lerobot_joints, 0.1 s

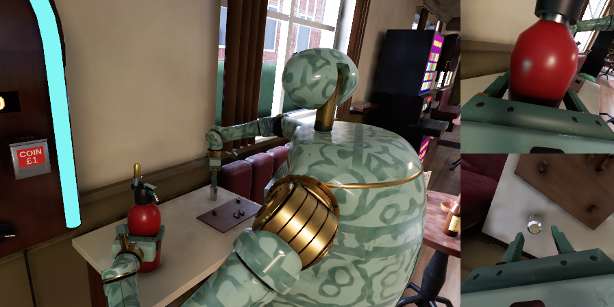R joints 92 58 -106 68 -109 86 -43, 514 -476 94, 0 1 -100, -46 89 1, 56. L joints 38 31 -56 86 -40 30 -113, 514 7 123, 37 -93 0, -93 -37 0, 93. Torso joints 383. Base. Camera 3 649 647, 35 -88 -32, -92 -38 6
{"right_j1.pos": 92.3, "right_j2.pos": 58.3, "right_j3.pos": -106.2, "right_j4.pos": 68.3, "right_j5.pos": -109.1, "right_j6.pos": 86.2, "right_j7.pos": -43.2, "right_grip.pos": 51, "left_j1.pos": 37.6, "left_j2.pos": 30.6, "left_j3.pos": -56.4, "left_j4.pos": 85.8, "left_j5.pos": -40.3, "left_j6.pos": 30.4, "left_j7.pos": -113.0, "left_grip.pos": 84, "t1.pos": 383.5, "forward.pos": 0.0, "left.pos": 0.0, "turn_left.pos": 0.0}

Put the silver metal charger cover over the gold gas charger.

{"right_j1.pos": 91.8, "right_j2.pos": 58.3, "right_j3.pos": -106.1, "right_j4.pos": 68.4, "right_j5.pos": -109.2, "right_j6.pos": 85.4, "right_j7.pos": -42.7, "right_grip.pos": 51, "left_j1.pos": 37.4, "left_j2.pos": 30.5, "left_j3.pos": -56.3, "left_j4.pos": 85.7, "left_j5.pos": -40.4, "left_j6.pos": 30.6, "left_j7.pos": -113.5, "left_grip.pos": 75, "t1.pos": 383.4, "forward.pos": 0.0, "left.pos": -0.1, "turn_left.pos": 0.0}
